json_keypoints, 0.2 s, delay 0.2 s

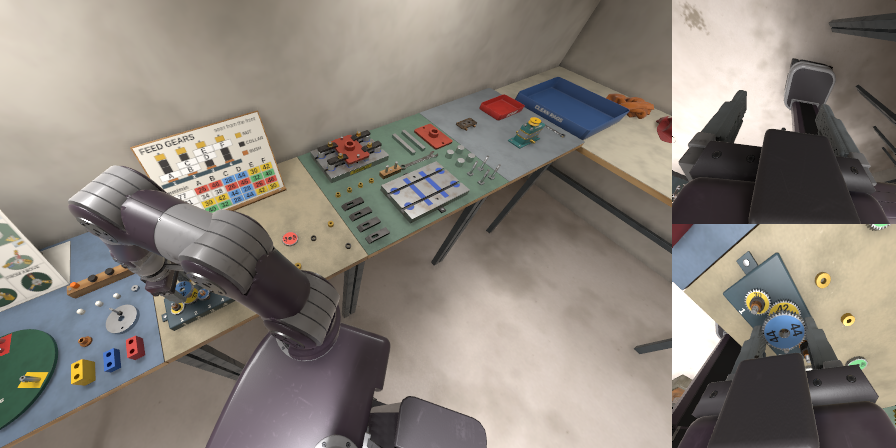R 476 -212 96, 1 0 -100, 45 -89 0, 54. L 357 284 237, 0 0 -100, 0 -100 0, 94. Base. Head -72 54. Camera -35 -69 826, 17 -55 -81, -95 -30 0
{"right": {"points": [475.8, -212.4, 215.7, 459.9, -179.6, 95.6, 493.0, -245.4, 95.9]}, "left": {"points": [357.2, 283.8, 356.5, 356.9, 226.7, 236.6, 356.9, 340.7, 236.5]}, "base": [0.0, 0.0, 0.000], "head": [-1.263, 0.950]}

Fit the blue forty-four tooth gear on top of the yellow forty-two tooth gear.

{"right": {"points": [476.0, -212.6, 196.4, 461.9, -184.2, 76.4, 490.5, -241.0, 76.5]}, "left": {"points": [356.9, 283.8, 356.6, 356.7, 226.8, 236.6, 356.7, 340.8, 236.5]}, "base": [0.0, -0.2, 0.000]}
